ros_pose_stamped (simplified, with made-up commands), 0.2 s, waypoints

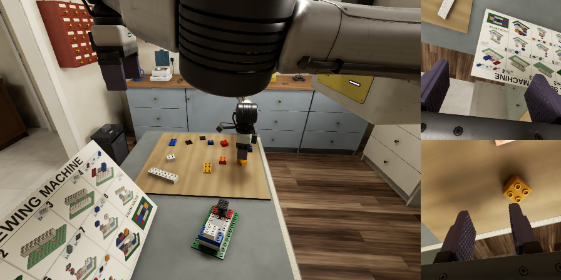R 286 -161 93, 0 0 -100, -24 -97 0, 44. L 614 49 443, 0 0 -100, 0 100 0, 94. Base. Camera 437 516 549, -3 -86 -50, -100 3 0
right_pose: {position: {x: 0.2865, y: -0.1609, z: 0.0935}, orientation: {x: -0.993, y: 0.120, z: -0.001, w: 0.001}}
right_gripper: {position: 0.0439}
left_pose: {position: {x: 0.6139, y: 0.0492, z: 0.4425}, orientation: {x: 0.000, y: 1.000, z: 0.000, w: 0.000}}
left_gripper: {position: 0.0940}
base: {forward: 0.0000, left: 0.0000, turn_left: 0.000}

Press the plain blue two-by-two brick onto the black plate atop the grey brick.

right_pose: {position: {x: 0.2641, y: -0.2141, z: 0.0858}, orientation: {x: -0.995, y: 0.099, z: -0.001, w: 0.000}}
left_pose: {position: {x: 0.6139, y: 0.0492, z: 0.4424}, orientation: {x: 0.000, y: 1.000, z: 0.000, w: 0.000}}
